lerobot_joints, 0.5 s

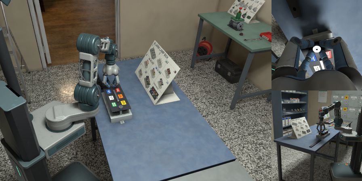R joints 29 -52 5 121 0 54 113, 491 43 109, -1 0 -100, 0 -100 0, 30, tips 0 -24 157, 24 0 157, 0 25 157, -25 0 157. Torso joints 594. Base. Camera -405 -927 1045, 61 52 -60, 66 -75 3
{"j1.pos": 28.6, "j2.pos": -51.6, "j3.pos": 5.5, "j4.pos": 121.2, "j5.pos": -0.2, "j6.pos": 53.6, "j7.pos": 113.0, "grip.pos": 19, "thumb_x.pos": 0.0, "thumb_y.pos": -24.0, "thumb_z.pos": 156.9, "index_x.pos": 24.3, "index_y.pos": 0.0, "index_z.pos": 157.3, "middle_x.pos": 0.0, "middle_y.pos": 24.7, "middle_z.pos": 157.1, "ring_x.pos": -24.7, "ring_y.pos": 0.0, "ring_z.pos": 157.2, "t1.pos": 593.9, "forward.pos": 0.0, "left.pos": 0.0, "turn_left.pos": 0.0}

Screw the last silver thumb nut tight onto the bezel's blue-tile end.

{"j1.pos": 33.3, "j2.pos": -57.7, "j3.pos": 7.5, "j4.pos": 118.7, "j5.pos": -0.4, "j6.pos": 54.0, "j7.pos": 50.6, "grip.pos": 19, "thumb_x.pos": 0.0, "thumb_y.pos": -24.2, "thumb_z.pos": 156.9, "index_x.pos": 24.8, "index_y.pos": 0.0, "index_z.pos": 157.4, "middle_x.pos": 0.0, "middle_y.pos": 24.7, "middle_z.pos": 156.9, "ring_x.pos": -24.2, "ring_y.pos": 0.0, "ring_z.pos": 157.0, "t1.pos": 593.8, "forward.pos": 0.1, "left.pos": 0.0, "turn_left.pos": 0.0}
